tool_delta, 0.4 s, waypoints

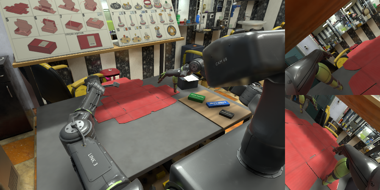R 136 445 899, -24 95 18, -76 -30 57, 96, tips 15 -12 123, 21 106 124, 4 106 125, -13 107 122, -28 104 102. L -278 419 843, -22 78 58, 29 62 -73, 96, tips 15 12 123, 21 -106 124, 4 -106 125, -13 -107 122, -28 -104 102. Base. Camera 1366, -2 49 87, 100 3 0

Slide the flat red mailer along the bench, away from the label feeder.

R499490526 L499519528500500500500 B500500500
